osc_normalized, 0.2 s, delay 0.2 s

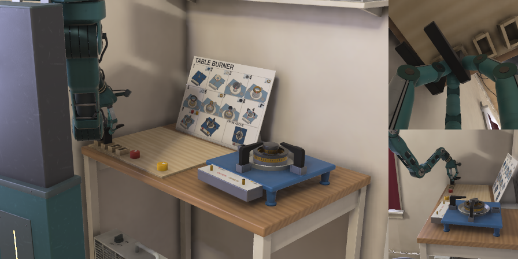R 500 293 75, 12 -3 -99, -96 -25 -11, 10, tips 0 -10 151, 19 11 153, -7 4 151. Base. Camera -923 -949 646, 81 50 -29, 52 -85 0

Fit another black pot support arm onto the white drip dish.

[0.000, 0.000, 0.036, 0.000, 0.000, 0.000, 1.00, 0.000, 0.000, 0.000, 0.000, 0.000, 0.000, 0.000, 0.000, 0.000, 0.000, 0.000, 0.000]
